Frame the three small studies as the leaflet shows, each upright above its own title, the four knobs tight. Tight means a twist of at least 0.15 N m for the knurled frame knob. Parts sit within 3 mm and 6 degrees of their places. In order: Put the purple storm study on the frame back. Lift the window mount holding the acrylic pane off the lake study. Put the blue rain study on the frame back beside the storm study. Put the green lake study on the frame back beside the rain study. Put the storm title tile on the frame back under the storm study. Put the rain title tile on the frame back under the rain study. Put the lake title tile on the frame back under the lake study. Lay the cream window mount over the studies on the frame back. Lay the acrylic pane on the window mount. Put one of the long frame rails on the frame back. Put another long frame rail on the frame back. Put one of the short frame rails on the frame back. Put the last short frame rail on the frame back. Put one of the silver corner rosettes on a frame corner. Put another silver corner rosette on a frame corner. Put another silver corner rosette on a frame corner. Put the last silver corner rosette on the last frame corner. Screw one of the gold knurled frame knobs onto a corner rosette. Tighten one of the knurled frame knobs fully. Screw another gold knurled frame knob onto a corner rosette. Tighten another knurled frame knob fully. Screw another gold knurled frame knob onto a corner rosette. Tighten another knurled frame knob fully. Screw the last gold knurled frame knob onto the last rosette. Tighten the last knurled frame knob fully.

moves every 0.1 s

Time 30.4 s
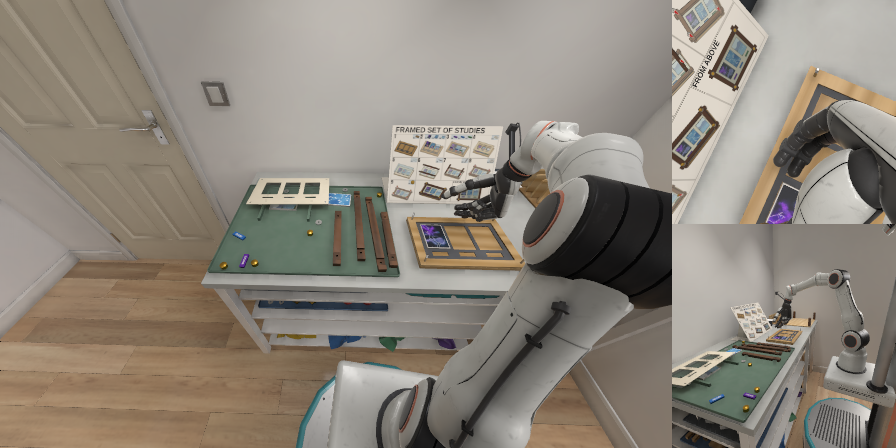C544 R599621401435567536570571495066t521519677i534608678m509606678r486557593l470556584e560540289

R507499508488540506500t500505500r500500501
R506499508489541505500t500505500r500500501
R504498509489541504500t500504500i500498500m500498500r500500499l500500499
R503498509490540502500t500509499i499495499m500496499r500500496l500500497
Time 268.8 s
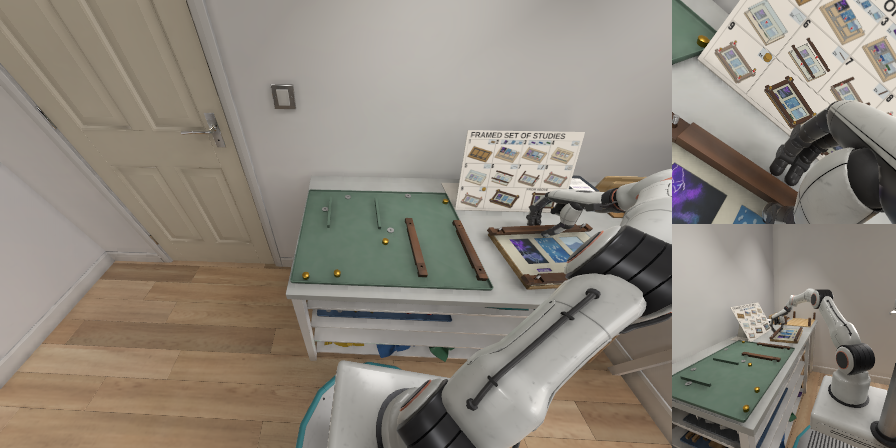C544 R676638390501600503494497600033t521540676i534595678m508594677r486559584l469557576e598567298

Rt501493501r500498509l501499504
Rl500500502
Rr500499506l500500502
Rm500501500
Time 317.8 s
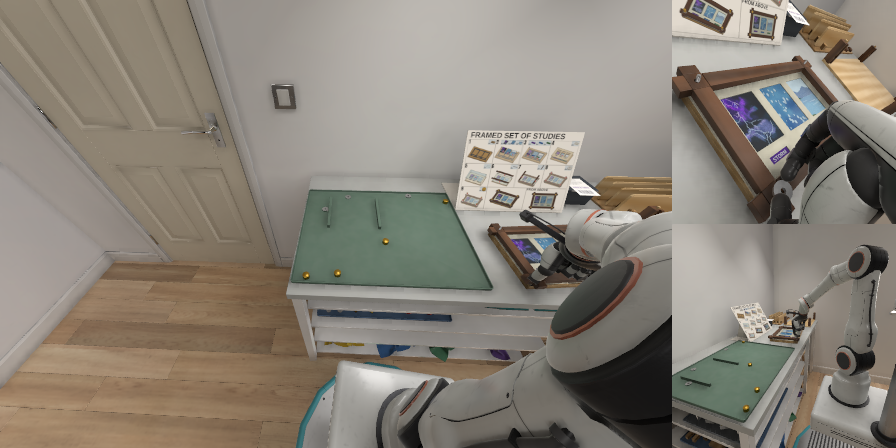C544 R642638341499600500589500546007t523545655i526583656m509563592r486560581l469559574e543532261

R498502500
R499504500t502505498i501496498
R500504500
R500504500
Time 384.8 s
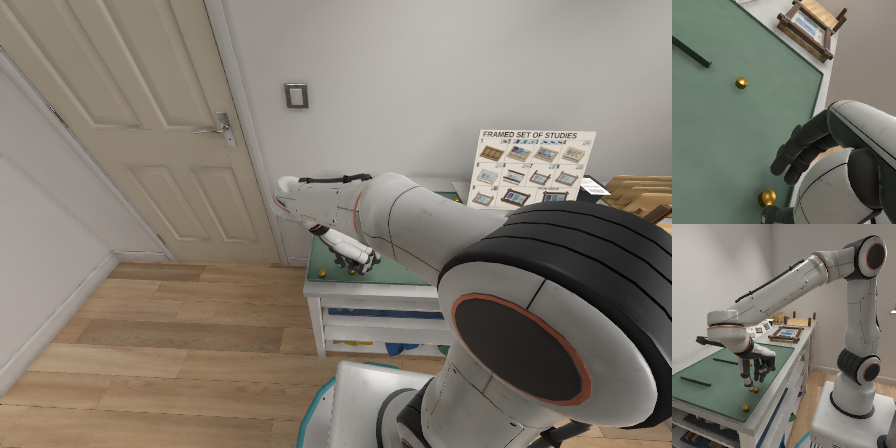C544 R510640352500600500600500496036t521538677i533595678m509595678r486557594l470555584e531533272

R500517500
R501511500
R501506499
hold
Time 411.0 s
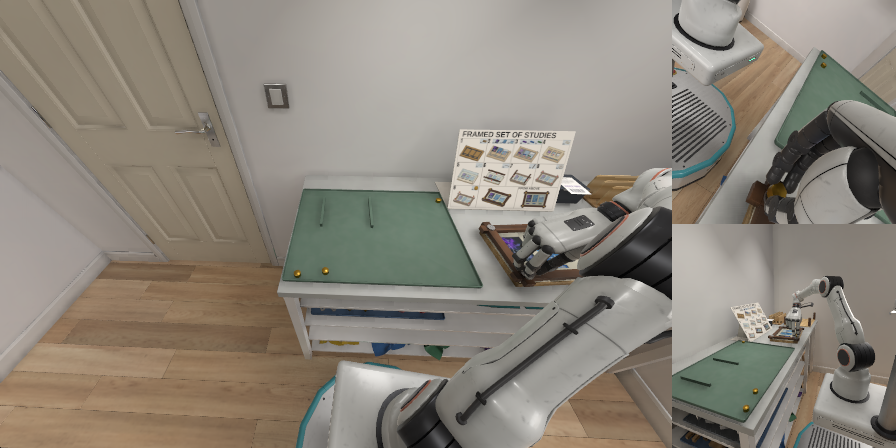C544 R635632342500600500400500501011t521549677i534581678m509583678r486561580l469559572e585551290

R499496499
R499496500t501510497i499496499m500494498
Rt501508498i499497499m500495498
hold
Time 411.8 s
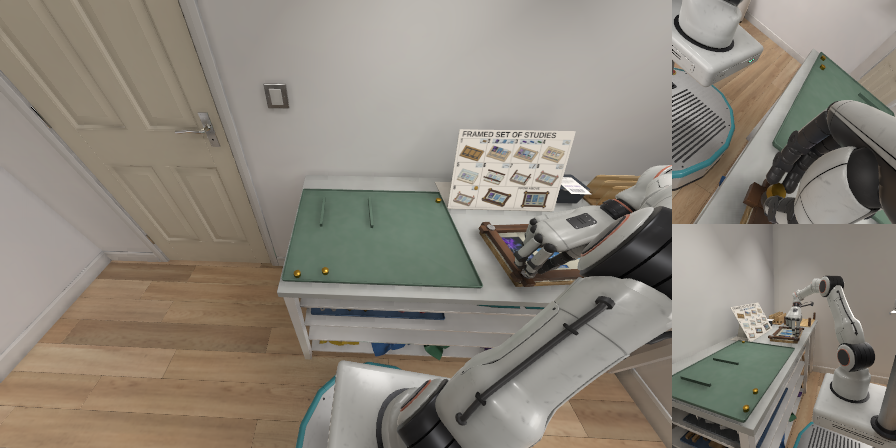C544 R634630342500600500400500501012t521548677i534581678m509583678r486561580l469559572e584550289

hold
hold
R499494500
R499489500
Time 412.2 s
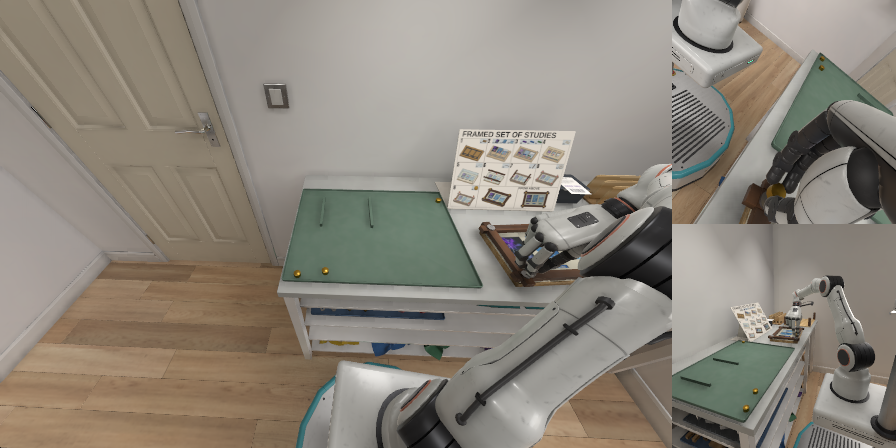C544 R634628342500600500400500501012t521548677i534581678m509583678r486561580l469559572e584550289

R500487499
R500489499
R499493499
hold
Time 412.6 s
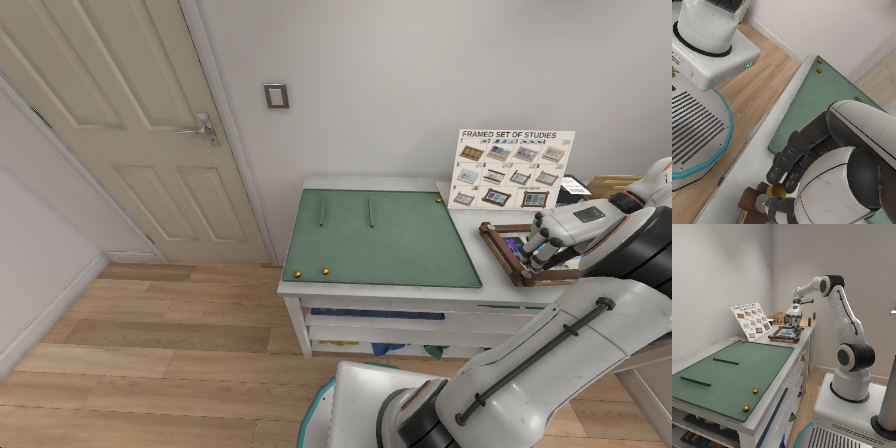C544 R634625342500600500400500501012t521548677i534581678m509583678r486561580l469559572e584550289

hold
hold
R500499500500484500500
R500499499500468500500
R499499500500462500500t500510497i499496499m500494498
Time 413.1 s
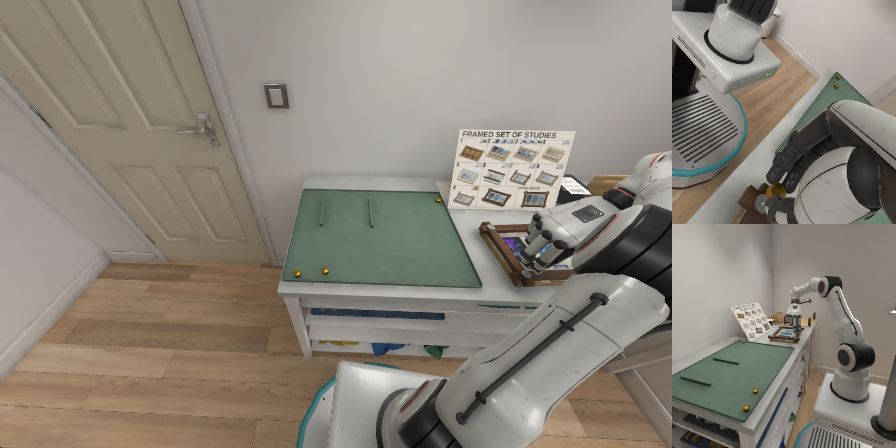C544 R635625342500600501403500477012t521548677i534581678m509583678r486561580l469559572e584552292

R499499500499461500500t500511497
R499500501498461500500t500512496i499495498m500493497
R498501501498458500500
R498500499499452500500t501512497
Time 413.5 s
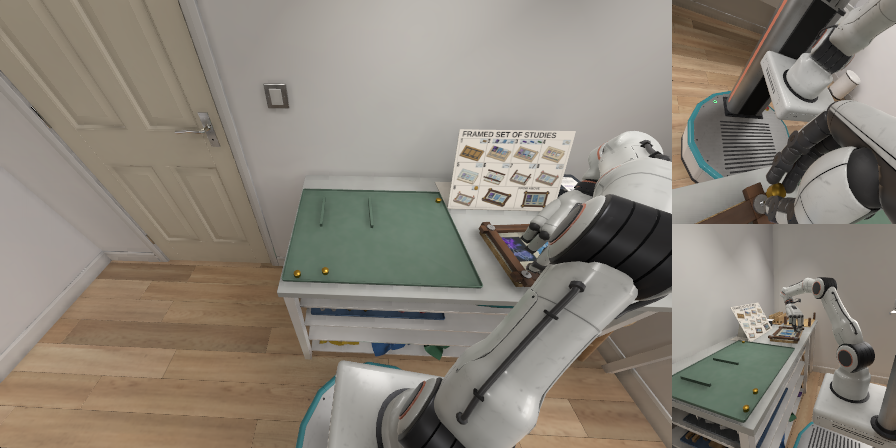C544 R635625342500600501433501426012t521549676i534581678m509583679r486561580l469559572e580552298

R499499499499448500500m499493497
R499498499499447499500
R499498500499447499500
R499497500499447499500
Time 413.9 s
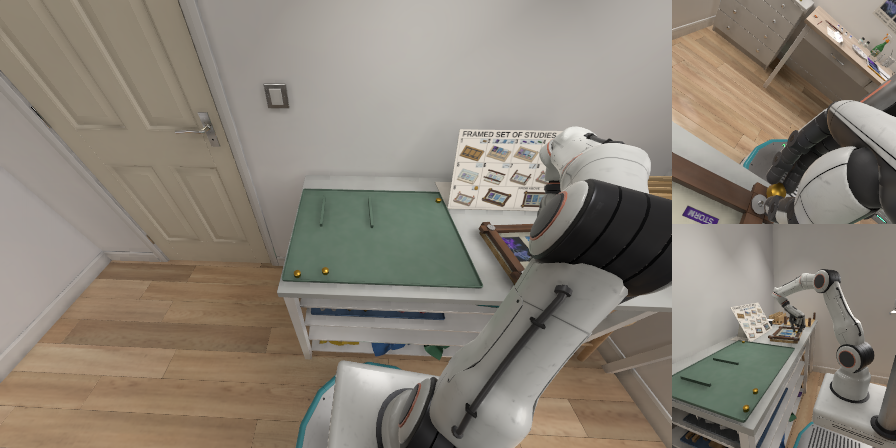C544 R635625342499600501504501400012t521549677i534581678m509583678r486561580l469559572e567544294

R499498500500446499500
R499498500500447499500
R498498500500447499500
R498498500501448499500
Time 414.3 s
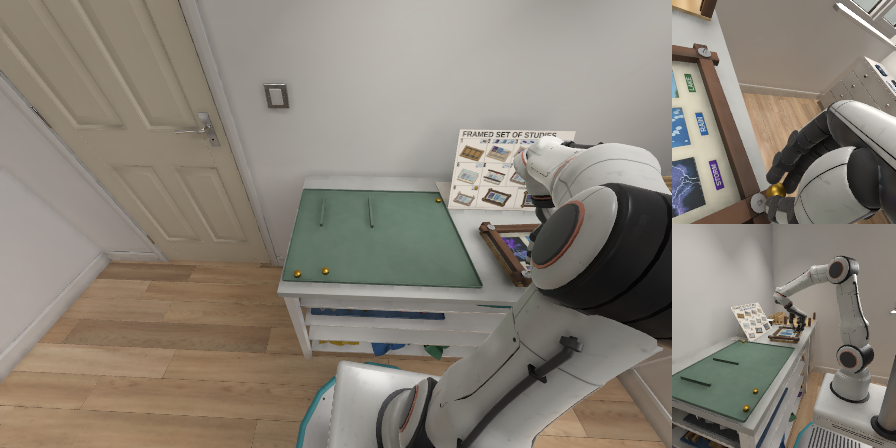C544 R635625342499600499575501434012t521549677i534581678m509583678r486561580l469559572e553535278

R498498499501449499500
R499498498501450500500
R499498499502453500500
R499498499502462499500
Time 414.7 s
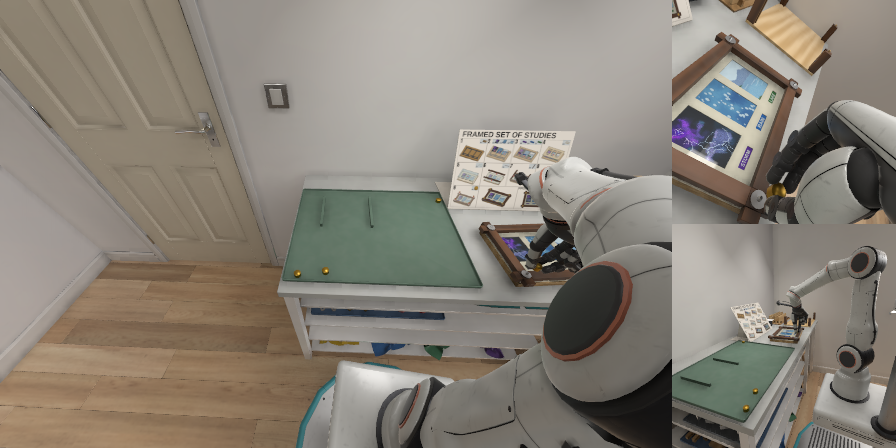C544 R635625342498600499600502502012t521549677i534581678m509583678r486561580l469559572e541532260

R499498499502470499500
R499499499502473500500
R500499498502475500500
R500499498502478499500
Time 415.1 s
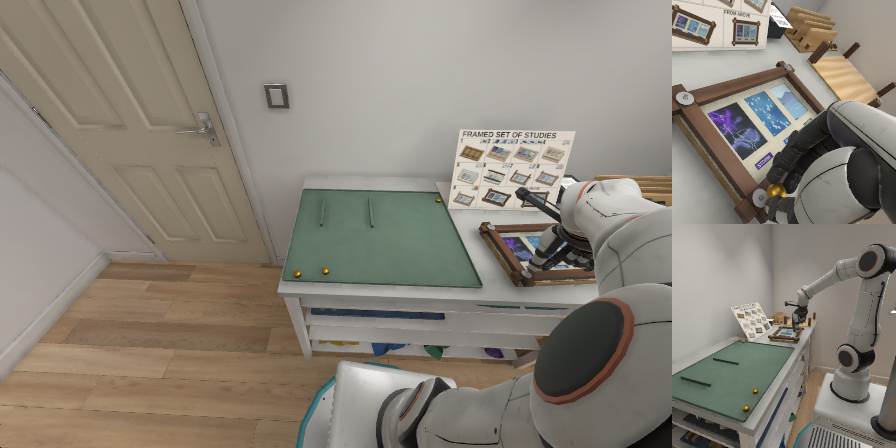C544 R634625342499600499590502543012t521549677i534581678m509583678r486561580l469559572e537532255

R501499499502479499500
R501499499501479500500
R501499499501479501500
R500499499501479501500
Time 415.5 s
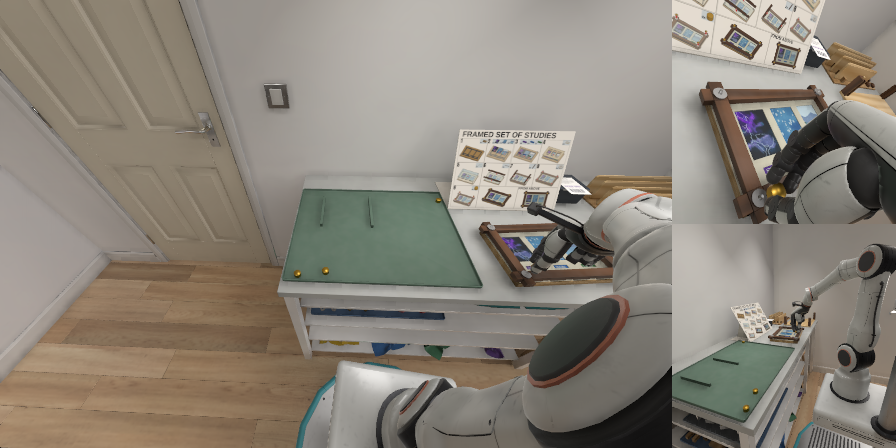C544 R635625342500600499572501569012t521549677i534581678m509583678r486561580l469559572e536532256

R500500499501479500500
R500500500501478500500
R500500500501478501500
R501499500501478501500
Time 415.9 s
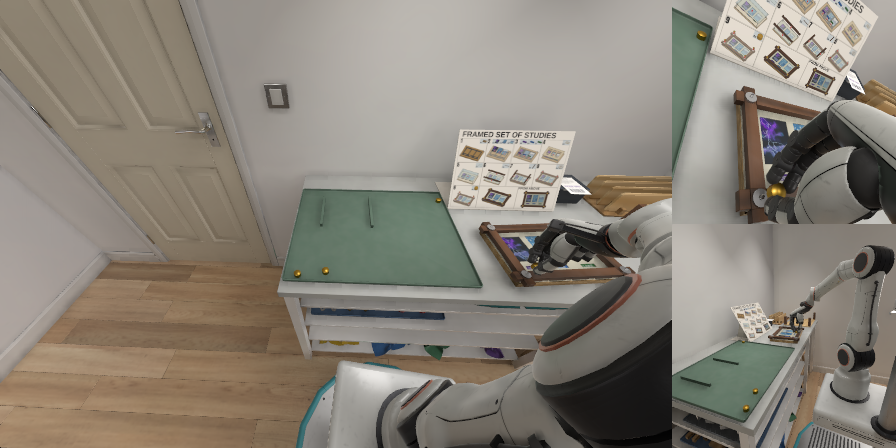C544 R634625342500600499546501589012t521549677i534581678m509583678r486561580l469559572e540532259

R501499499501475501500
R500500499501470501500
R500501499501467501500
R500500500500464502500
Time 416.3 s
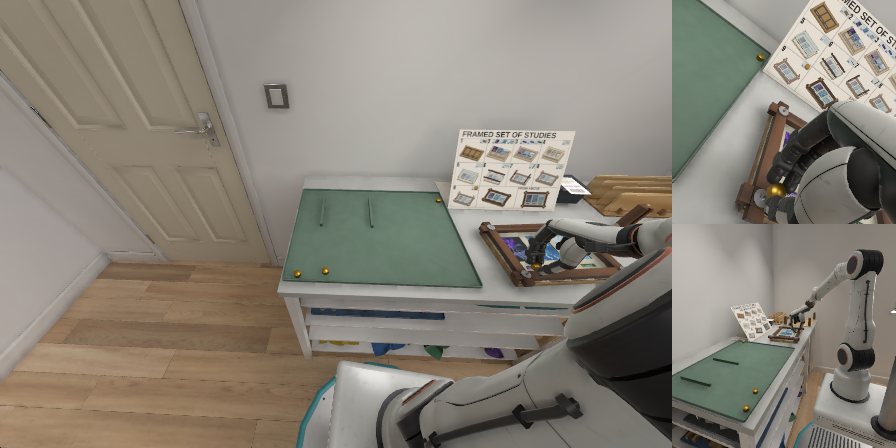C544 R634625342501600500504500600012t521549677i534581678m509583678r486561580l469559572e550533264

R500500500500459502500
R501501500500460502500
R501501500500475502500
R500500500
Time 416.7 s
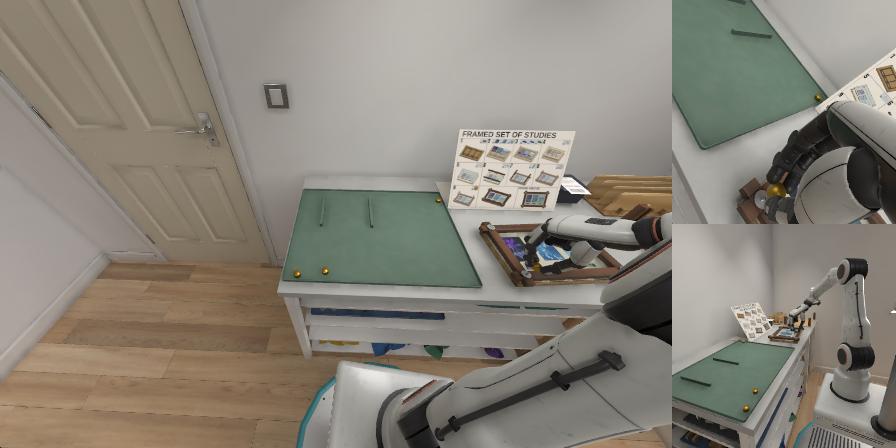C544 R634625342501600501454500589012t521549677i534581678m509583678r486561580l469559572e564536271

hold
Rt501510497i499496499
Rt500508498m500494498
R499500502i499497499
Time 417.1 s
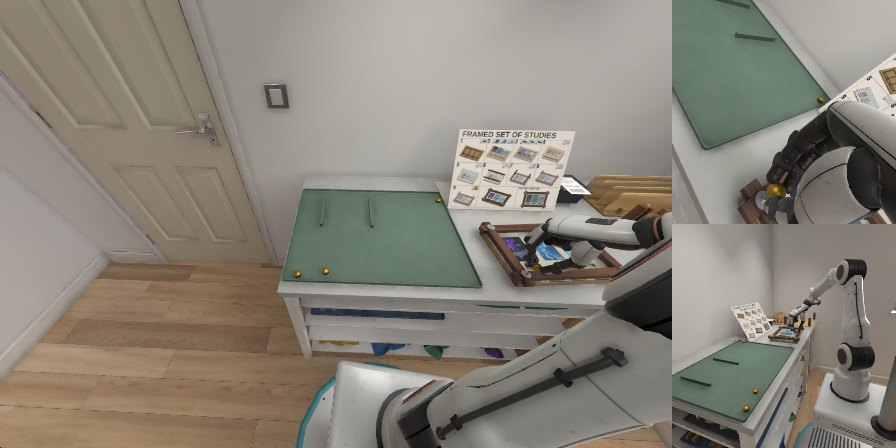C544 R635625342500600500454500589012t521549677i534582678m509583679r486561580l469559572e565537271

R499500505
R499501510
R498501514
R498502518
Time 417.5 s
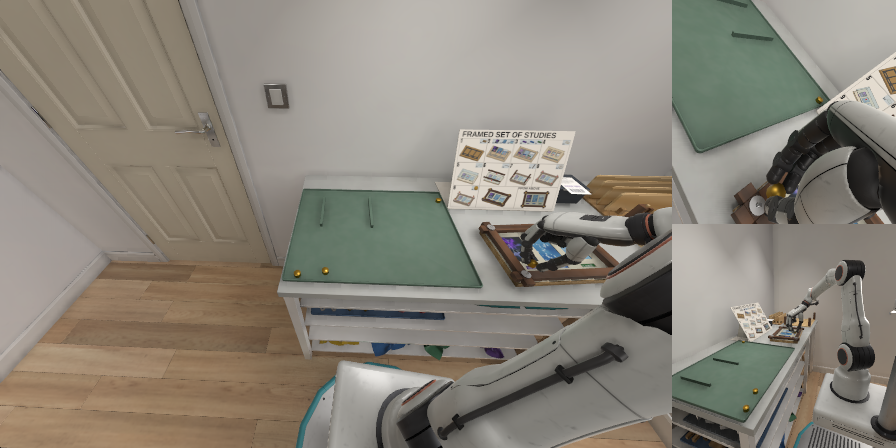C544 R634626346499600500454500589012t521548677i534581678m509583679r486561580l469559572e567537273

R498503520
R498503520
R498503519t501510497i499496499m500494497
R498505516t501511497m500493497
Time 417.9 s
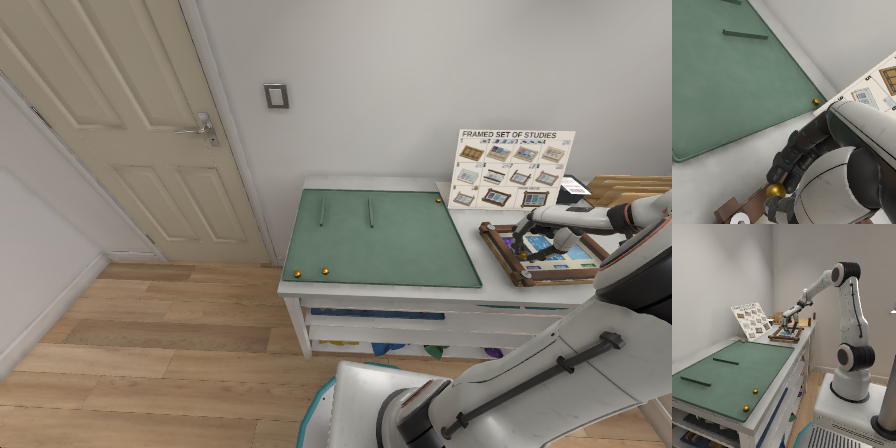C544 R634627354499600500454500589012t521548677i534581678m509583679r486561580l469559572e569539276

R498506512t501512497i499495499
R499507507t500511497
R499509504t500510497i499496499m500494497
R499510501t500509498i499497499
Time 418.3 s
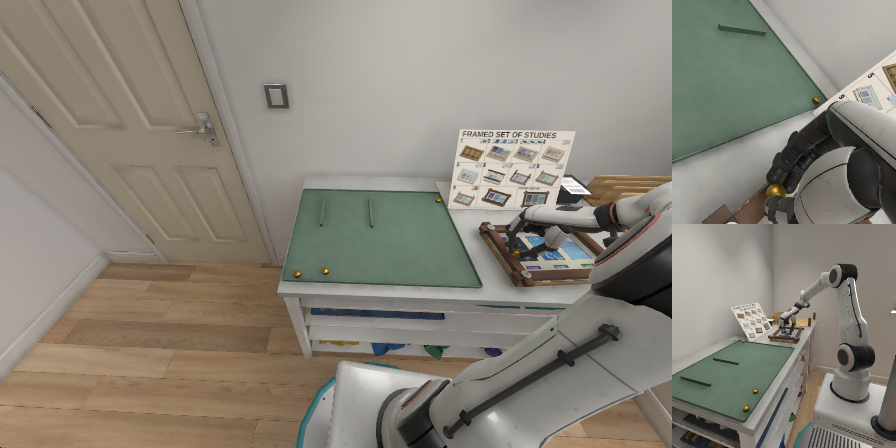C544 R634631359499600500454500589012t521549677i534581678m509583679r486561580l469559572e571540278

R499508500
R499505499m500495498
R499503499t500509497
hold
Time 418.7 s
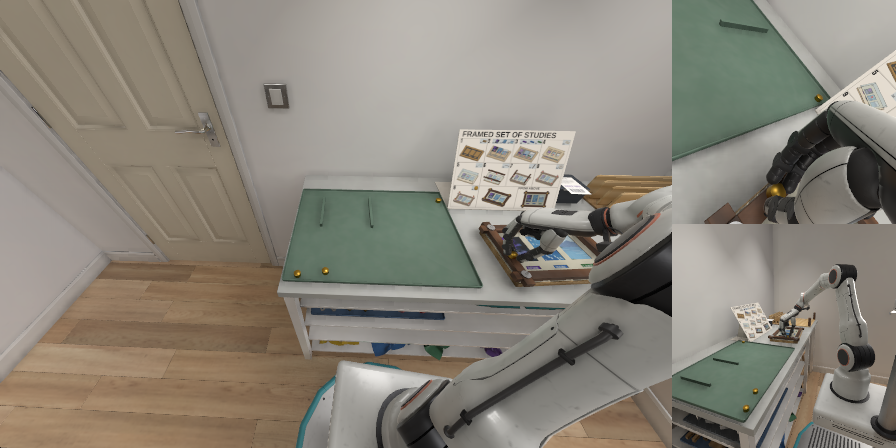C544 R633634359500600500454500589012t521548677i534581678m509583678r486561580l469559572e571540279

hold
hold
Rt500506498i499498499m500496498
Rt500502500i500499500m500499500
Rt500499500i500501500m500501500
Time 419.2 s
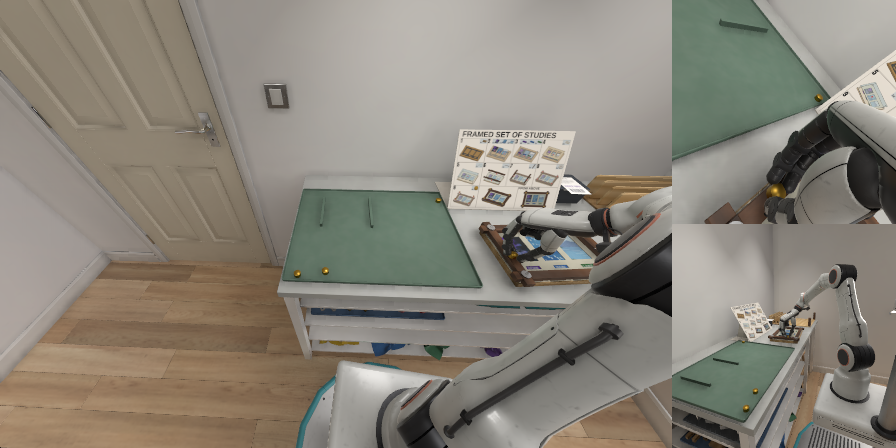C544 R634634359500600500454500589013t521548677i534582678m509583678r486561580l469559572e571540279

Rt500499500i500501500m500502500
Rt500498500i500502500m500502500
Rt500498500i500503500m500502500
Rt500495500i500507500m500506500r500499502l500499502
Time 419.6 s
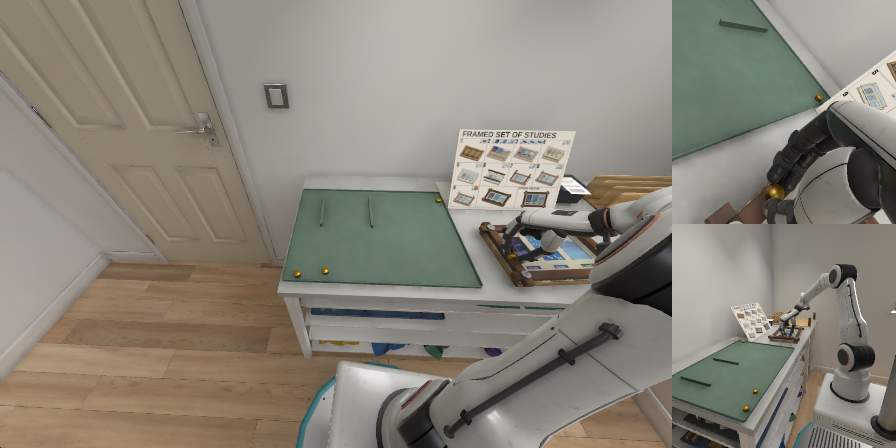C544 R634634359500600500454500589018t521545677i534584678m509586679r486561580l469559572e571540279

Ri500507500l501497504
Rr500497509l501497507
Rr500498506l501499505
Rl500499503
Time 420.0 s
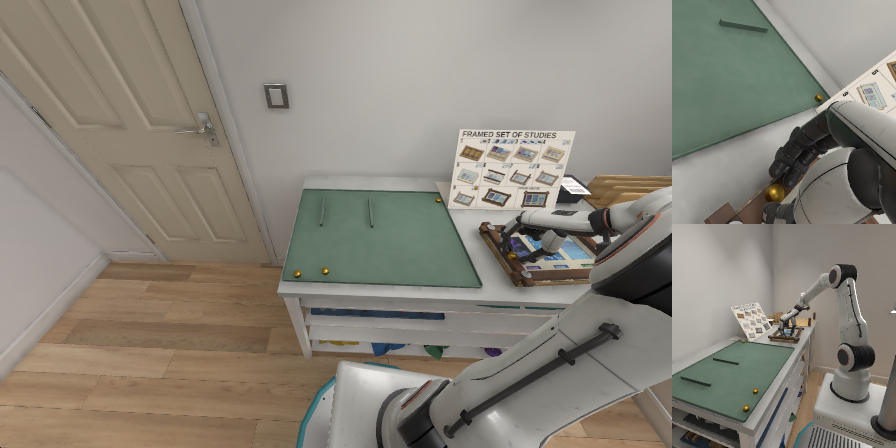C544 R634634359500600500454500589028t521541677i534591678m509591679r486558587l469556579e571540279

Rr500500503l500500502
Rt500505500i500496500m499495500r500499506l501499505
Rt500507500i500494500m499493500
Ri500494499m500493499
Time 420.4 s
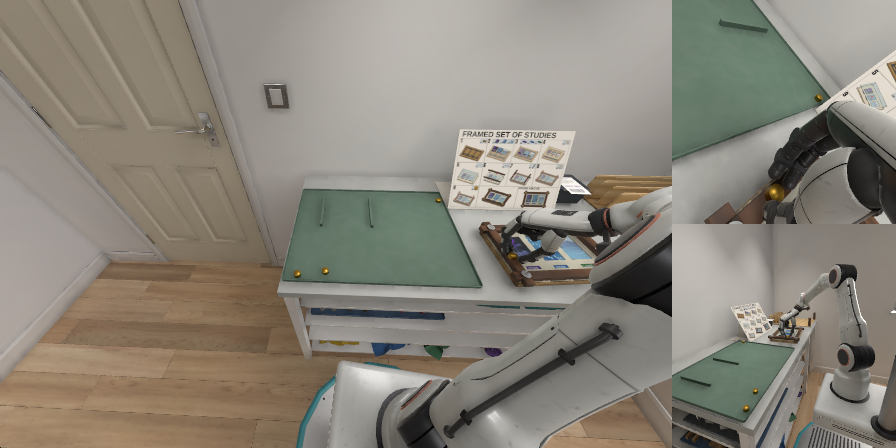C544 R634634359500600500454500589023t521544677i534589678m509588679r486557592l470555583e571540279

Rt500506499i500494499m500493499
Rt500506500i500495500m500494500
Rt500501500m500499500
hold
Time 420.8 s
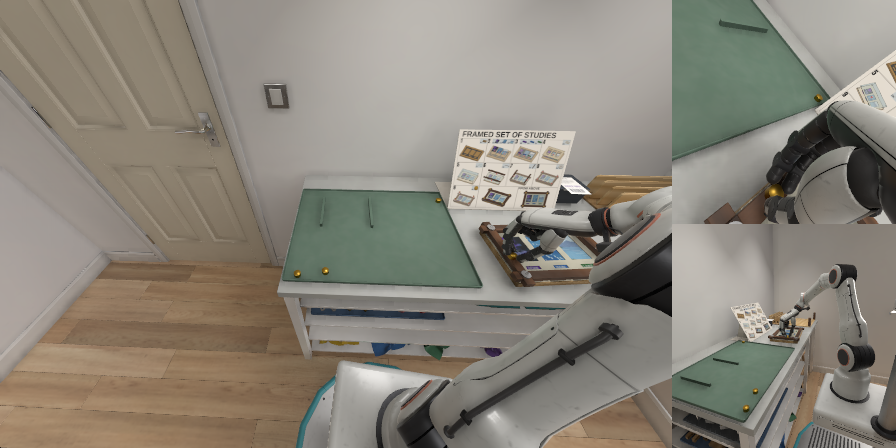C544 R634634359500600500454499589012t521548678i534582678m509582679r486557593l470555584e571540279

Rt501507498i499499499m500496498
Rt501512496i499497498m500493497r500500496l500501497
Rl501501496
Rt501510497i499497499r500500496
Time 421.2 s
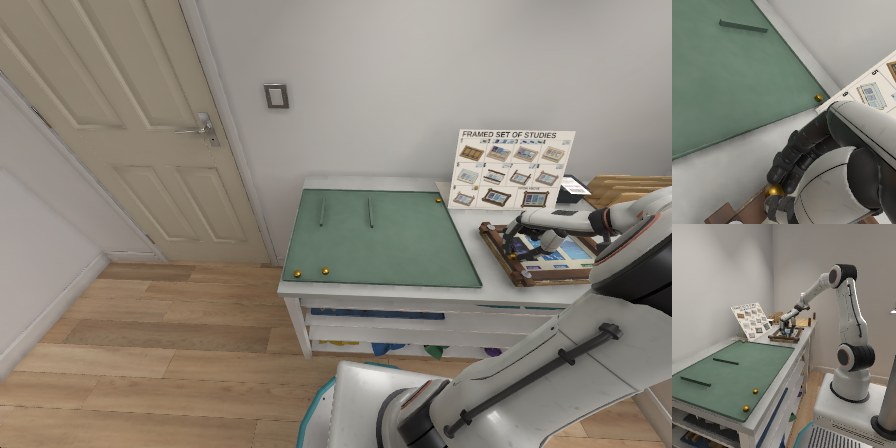C544 R634634359500600500454500589010t522550677i534581677m509582678r486557590l470556581e571540279

R499495500t500507498m499495498r500500496l501501496
R499490500r500500496
R499485500t500504499i500499500r500501496l500501497
R500482499l500501497
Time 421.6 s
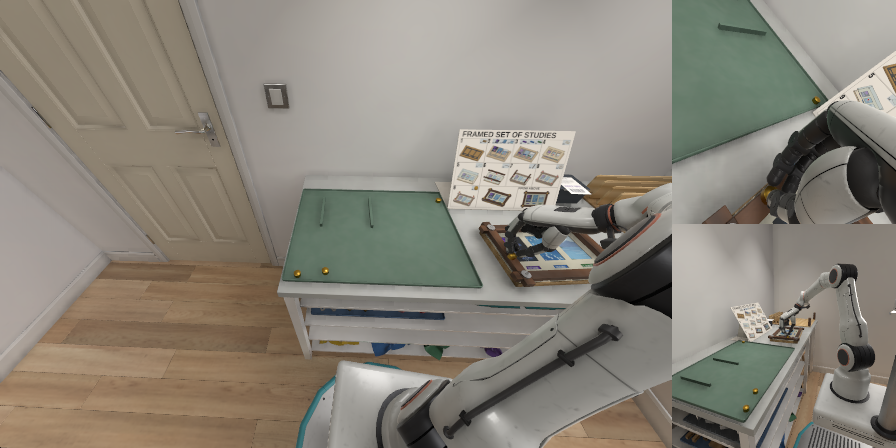C544 R633630359500600500454499589001t522556675i533579677m508577676r486557586l470557577e570540278

R500481499t500501500r499501497
R500484500t500497502i500500501m501500502r499500509l500498508
R499491500t500500502i500498501m501498502
Rt500501501i500497500m500497501r500500508
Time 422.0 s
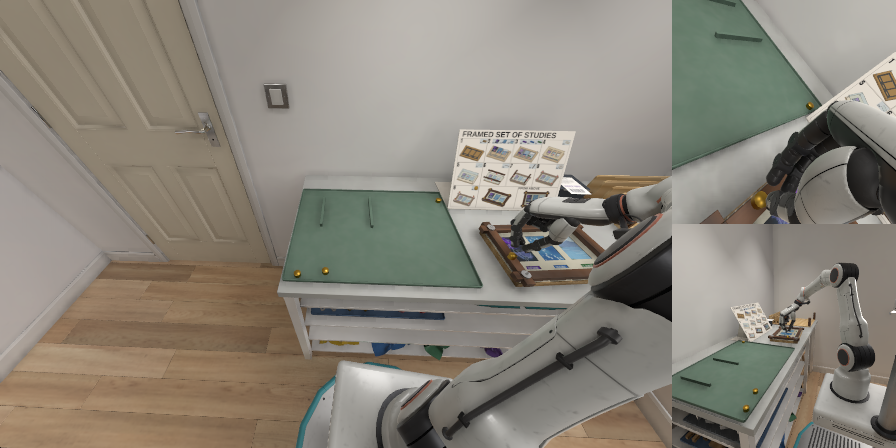C544 R633624359500600500454499589002t521554677i533579678m509577678r486557592l470555583e569539277

Rt500505500i500495500m500496500
Rt500502499i500499499m500498499
R500499499t500506498i500497499m500497498r500500498l501500499
Rt501511496i499496498m499494497r500500496l501501496
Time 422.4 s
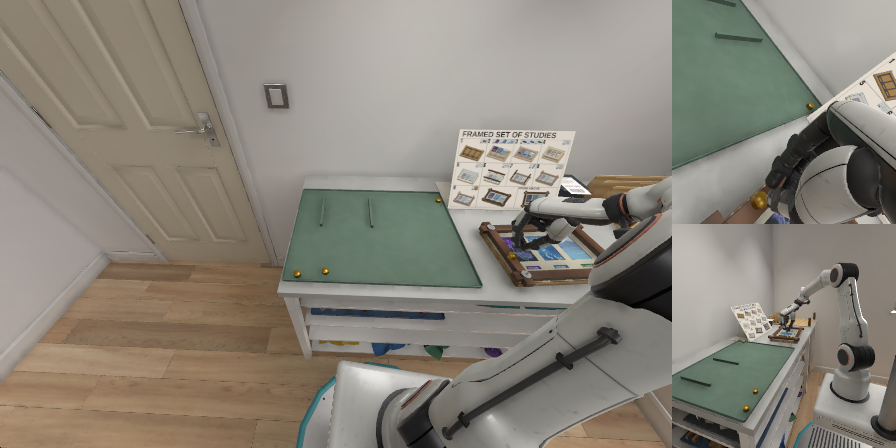C544 R633624359500600500454500589000t522558676i533575677m509573677r486557593l470555584e569539277

Rt501511497i499495499r500500497l501500497
R499500500t500503499i500501500m500501499
R499502500t500489501i501512501m501513501r500500502l500500502
R499503499t500479501i501515501m500515500r500500503l500500503
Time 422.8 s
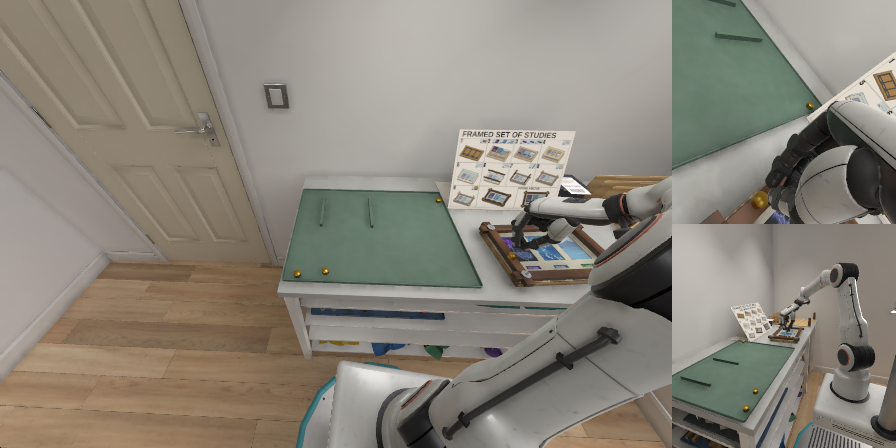C544 R634624359500600500454500589000t522559675i534578677m509576677r486557591l470556582e569539278

R499504499i500516501m500518501r500500503
R499505499
R498506499t500496500
R498507499
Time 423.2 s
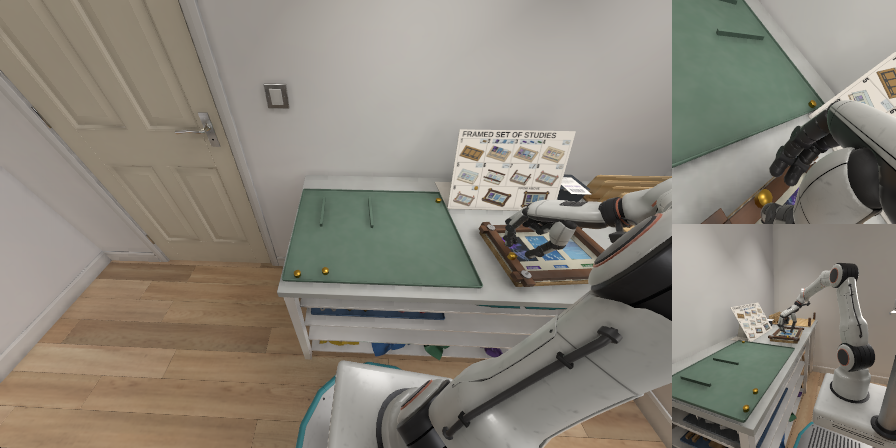C544 R633627358500600500454500589032t522540677i534593678m509594678r486557594l470556584e570539278

R499508499
R499510499
R499511499
R499511499
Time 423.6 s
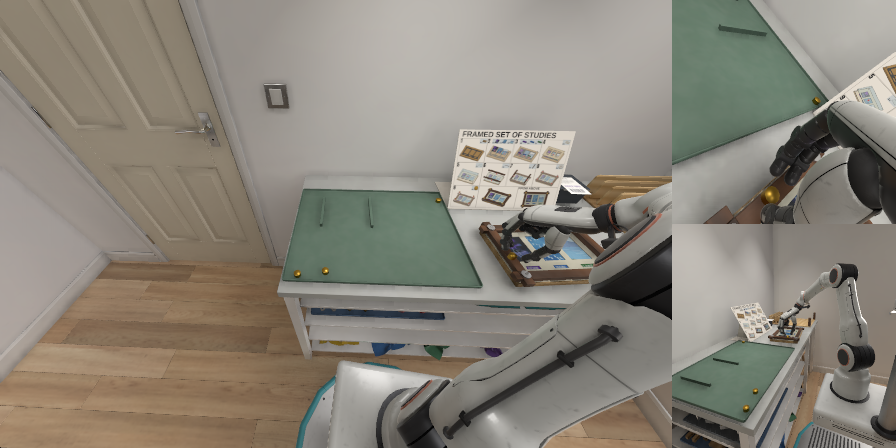C544 R633631358499600500454500589033t522539677i534594678m509594678r486557594l470556584e570540278

R500510499
R499507499
R499504500
hold
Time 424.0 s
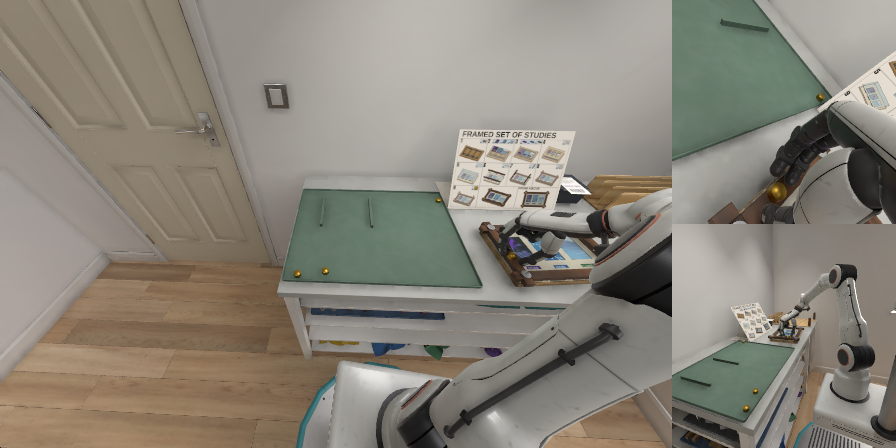C544 R633635358499600500454500589033t522539677i534594678m509594678r486557594l470556584e571540279

hold
R500501499t499500500
R500502499
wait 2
R499500500
R499499500t499502500i500496500m500497500
Rt499505500i500494500m500495500
R500499499t500505500i500494500m500495500
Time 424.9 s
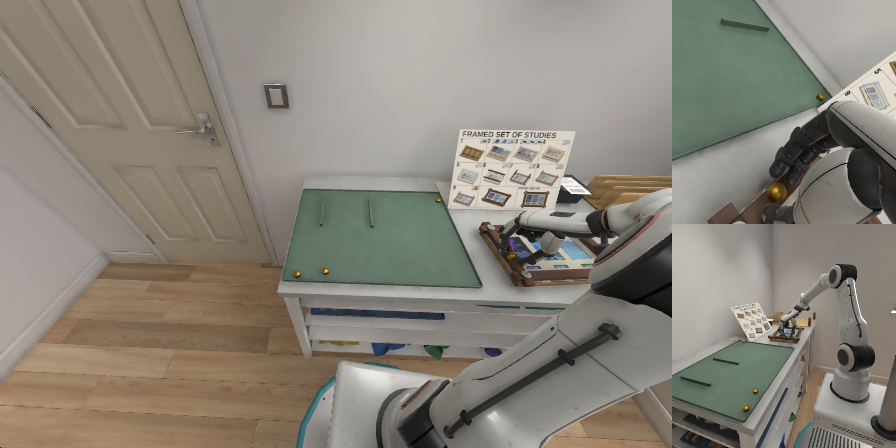C544 R633635358500600500454500589029t521541677i534590679m509592678r486557594l470556584e571540279

Rt500504500i500493500m500495500
Rt500504500i500493500m500495500
Rt500504500i500493499m500495500
Rt500504500i500493499m500495500
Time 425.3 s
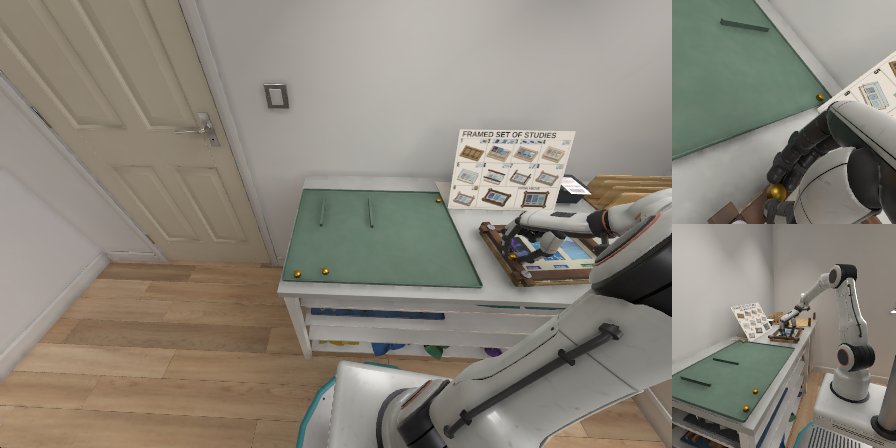C544 R633635358500600500454500589016t521546677i534582679m509585678r486557594l470556584e571540279

Rt500499500i500498500m500495500
Rm500495500
Rt500505499i499497499m500499499
Rt501511497i499495498m500499498r500500497l500500497
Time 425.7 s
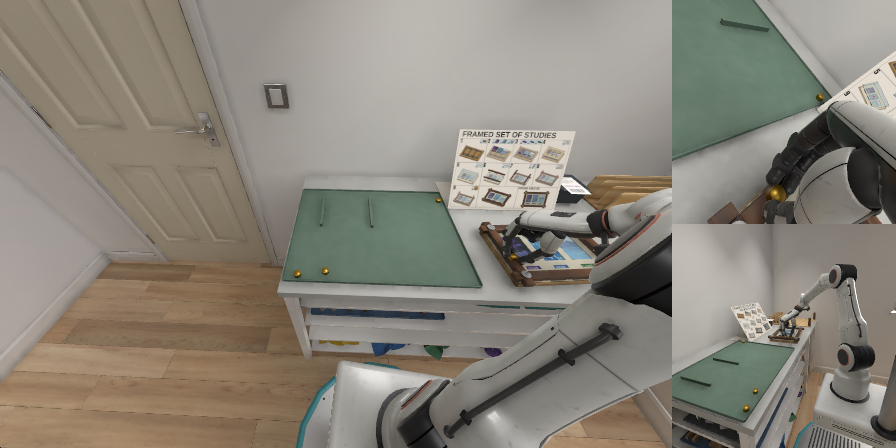C544 R633635358500600500454500589015t521544677i534580678m509581678r486557594l470556584e571540279

Rt501513497m500498498r500500496l501500496
R499498500m500496498r500500496l501501496
R499492500t501510498r500500496l501501496
R500486500i499494498r500500496
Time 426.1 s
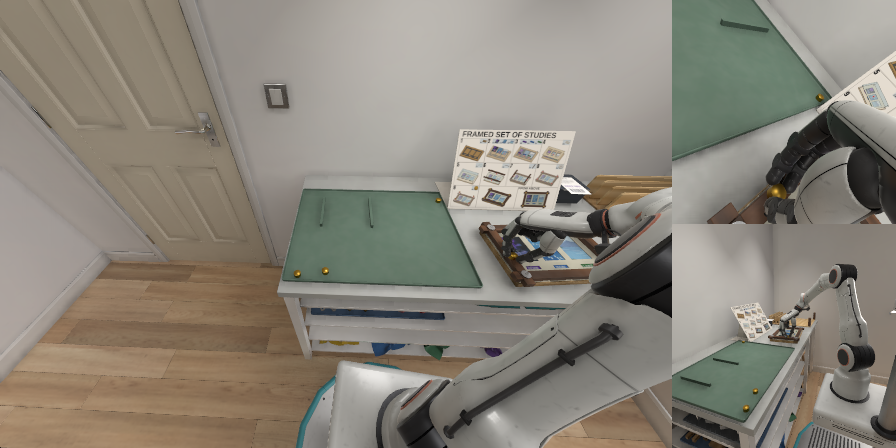C544 R633634358500600500454500589012t521548677i534580678m509583678r486557589l470556579e571540278

R500483500r500501496l500501497
R499482499r500501496l500501497
R499482499
R499483500r499501496l500501497
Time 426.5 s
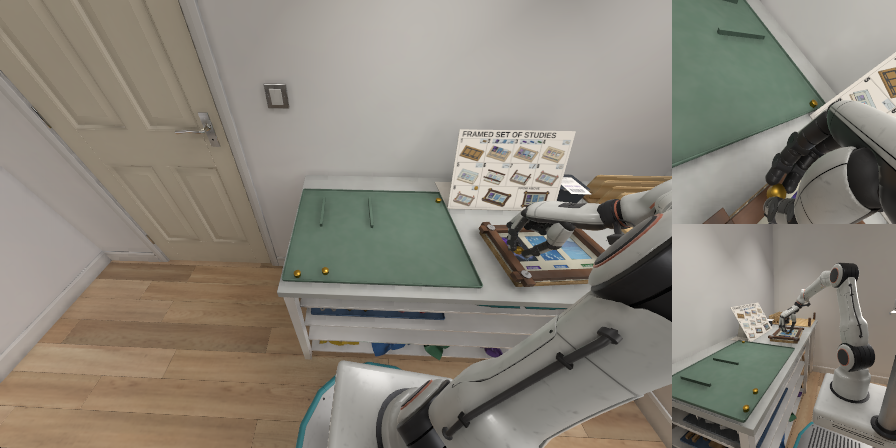C544 R633627358500600500454500589012t521548677i534580678m509583678r486558584l470558576e569539277

R500490500
hold
Rr500502498l500501498
hold
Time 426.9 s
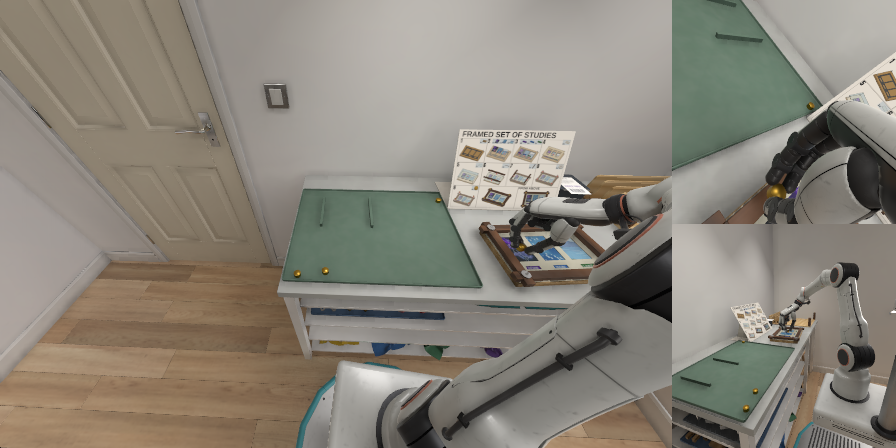C544 R633624358500600500454500589012t521548677i534580678m509583678r486559580l469559573e569539277

hold
hold
hold
R500499499
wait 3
R504499485
R508499470
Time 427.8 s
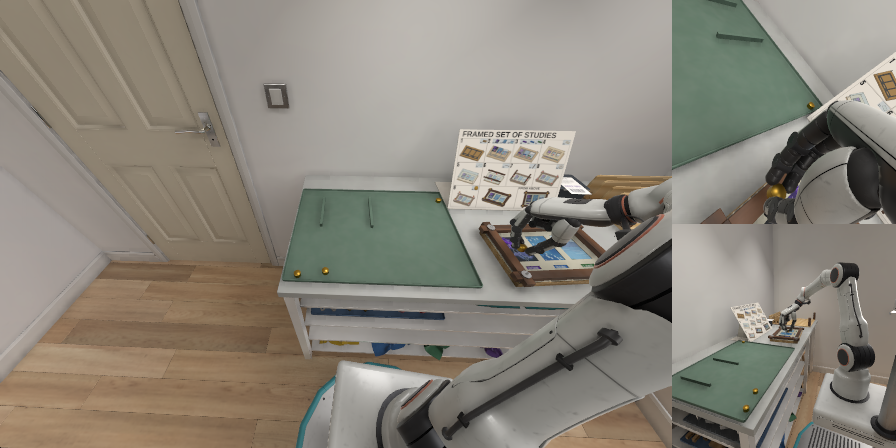C544 R634624356500600500454500589012t521548677i534580678m509583678r486560580l469559572e569539276

R510499463500500500500t502510497i498494498m499495498r499501499
R509499466t502512497
R506499479t502513496i498493498m500494498
R502499492r500501500
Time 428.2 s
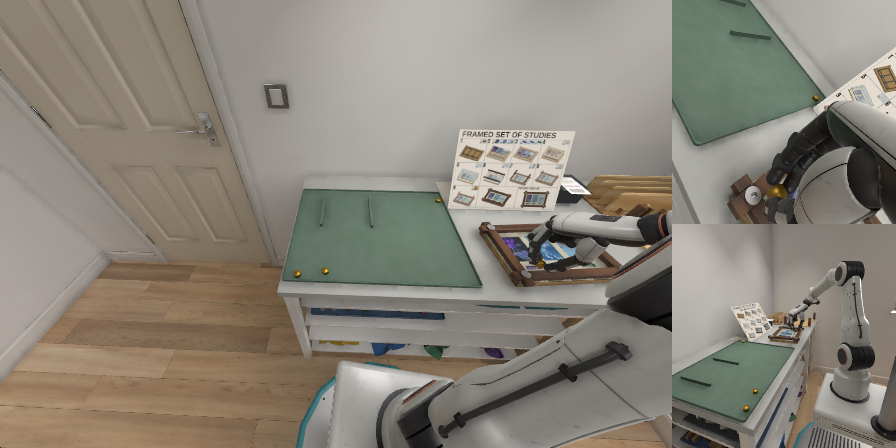C544 R638624343500600501454499589012t522548677i534580678m509583678r485561579l469560572e568538272

hold
hold
R497503499
R496506499
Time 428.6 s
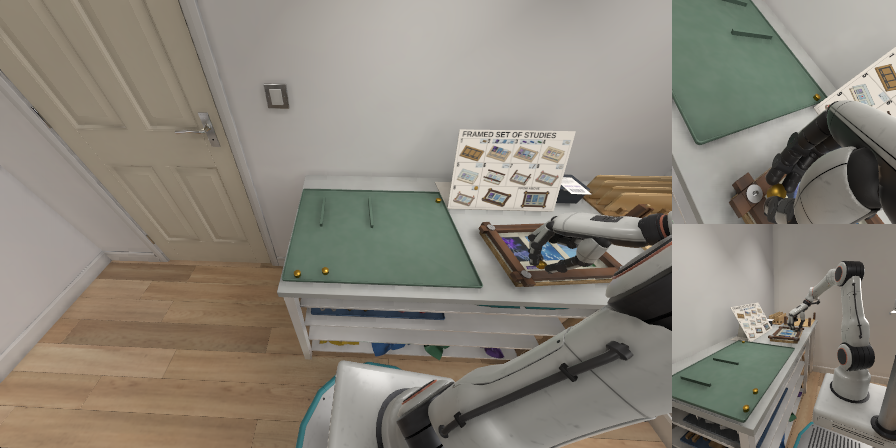C544 R638624343500600500454500589012t522548676i534580679m509583678r486561579l469560572e568538272

R494510498
R493512498
R493511498
R495507499
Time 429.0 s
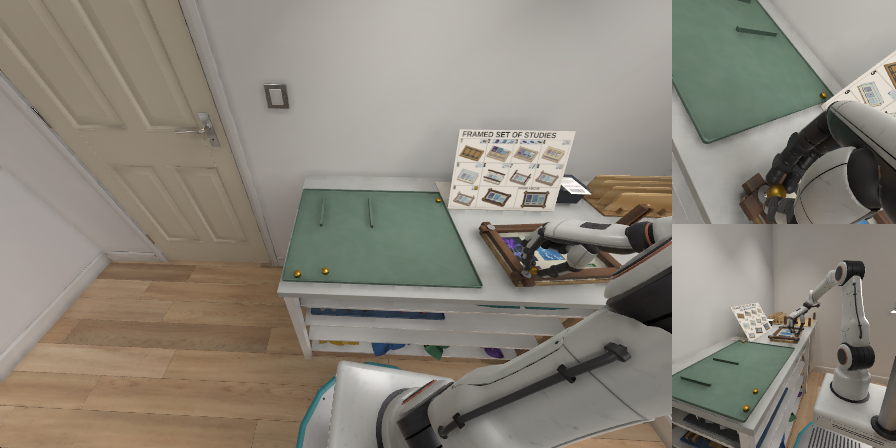C544 R636629343500600500454500589012t522548676i534580679m509583678r486561579l469560572e567537272

R497503499499500500500
hold
R499500499500500500500
hold
